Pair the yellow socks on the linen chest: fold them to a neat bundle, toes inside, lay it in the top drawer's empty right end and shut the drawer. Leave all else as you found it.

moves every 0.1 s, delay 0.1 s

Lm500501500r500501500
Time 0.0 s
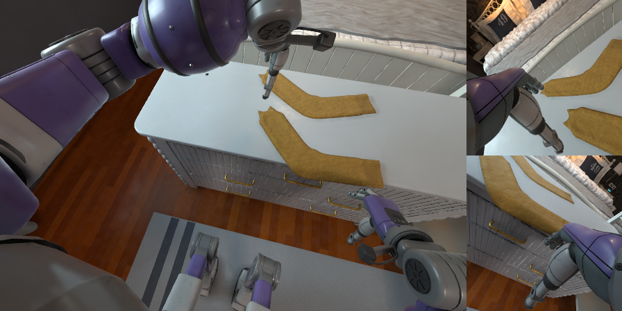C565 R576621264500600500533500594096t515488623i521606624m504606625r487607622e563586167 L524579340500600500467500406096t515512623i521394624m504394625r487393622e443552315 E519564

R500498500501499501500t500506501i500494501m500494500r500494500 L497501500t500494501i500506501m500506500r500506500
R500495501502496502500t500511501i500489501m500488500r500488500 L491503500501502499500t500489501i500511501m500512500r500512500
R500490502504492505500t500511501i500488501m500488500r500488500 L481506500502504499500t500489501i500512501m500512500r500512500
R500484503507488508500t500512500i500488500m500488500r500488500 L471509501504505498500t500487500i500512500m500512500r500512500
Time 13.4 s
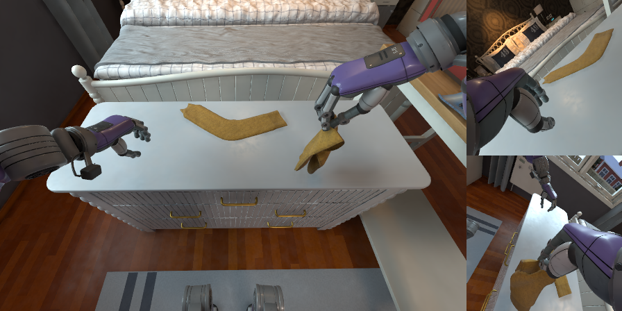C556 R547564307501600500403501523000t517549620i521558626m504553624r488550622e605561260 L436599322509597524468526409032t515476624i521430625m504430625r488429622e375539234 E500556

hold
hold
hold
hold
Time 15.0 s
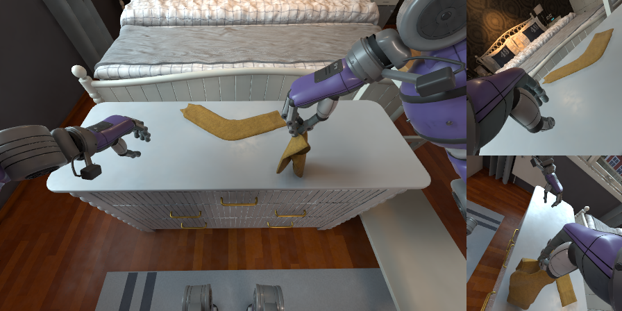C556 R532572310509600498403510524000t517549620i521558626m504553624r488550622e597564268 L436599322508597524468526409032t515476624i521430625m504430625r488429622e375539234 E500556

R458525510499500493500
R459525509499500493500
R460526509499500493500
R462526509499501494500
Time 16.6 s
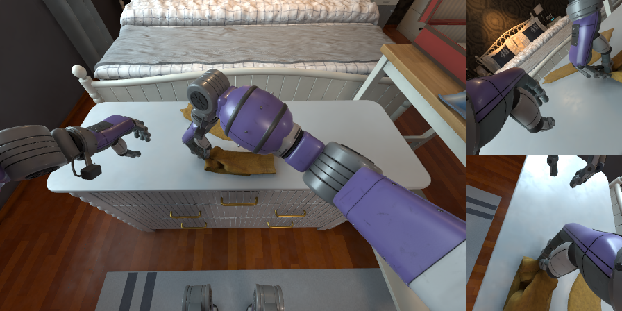C556 R479614323535593487412537531000t517550620i521558626m504553624r488550622e546572284 L436599322509597524468526409032t515476624i521430625m504430625r488429622e375539234 E500556

R497503501
hold
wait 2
Rt502516491i499481492m501494497r500502500
Rt500499499i499494497m500504500r500508500
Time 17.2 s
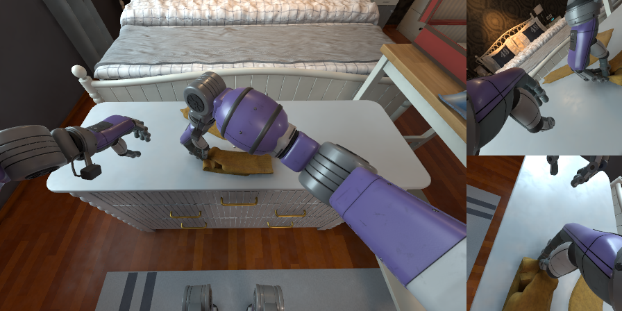C556 R478616324535593488412537531000t517550620i521558626m504553624r488550622e544572284 L436599322509597524468526409032t515476624i521430625m504430625r488429622e375539234 E500556

Rt498479503i499508499m500513500r500519500
Rt498472504i499513499r500516500
Rt498470504i499514499m500517501r500510499
Rt499485502i500509500m500510501r500508500
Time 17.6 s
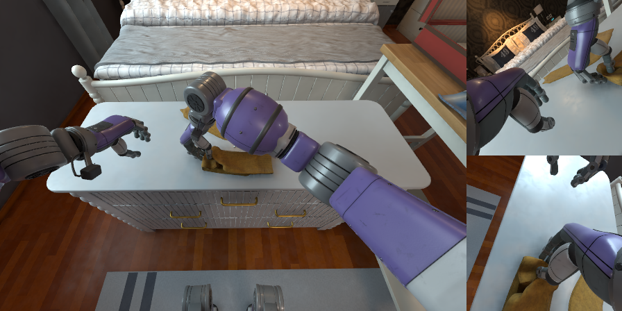C556 R478616323535593488412537531021t515530623i521567625m504565624r488566622e544572284 L436599322509597524468526409032t515476624i521430625m504430625r488429622e375539234 E500556

Rt500496501m500505501
hold
Ri500499500r500501500
hold
hold
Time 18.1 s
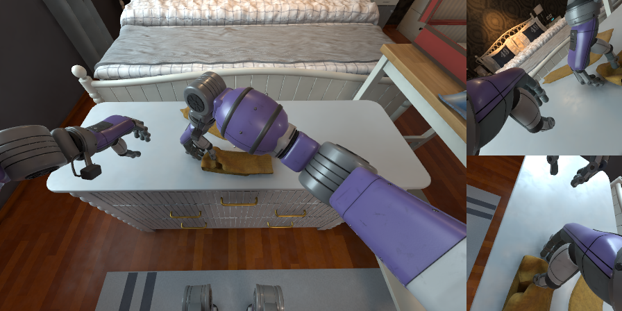C556 R478615324535593488412537531035t515521625i521572625m504572625r488572622e544572284 L436599322509597524468526409032t515476624i521430625m504430625r488429622e375539234 E500556

hold
R500498500
R499496500
R497491500
R495485499
R495481501
